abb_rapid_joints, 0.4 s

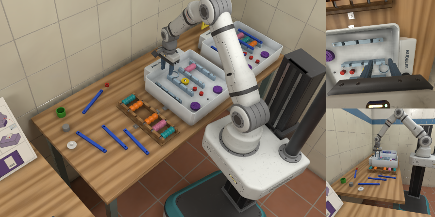R joints 90 42 101 0 37 78, 63 -548 121, 0 0 -100, 23 -97 0, 44. Torso joints 553. Base. Camera 796 485 1255, -38 -54 -75, -85 51 7
MoveAbsJ [89.5,41.7,101.2,-0.4,37.2,77.8], vmax, fine, tool0;
g_MoveTo 43.7;
Set_torso [552.6];
Set_base [0.0,0.0,0.0];

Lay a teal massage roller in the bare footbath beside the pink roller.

MoveAbsJ [78.8,42.2,100.8,0.0,37.1,88.2], vmax, fine, tool0;
Set_base [0.1,0.0,0.0];
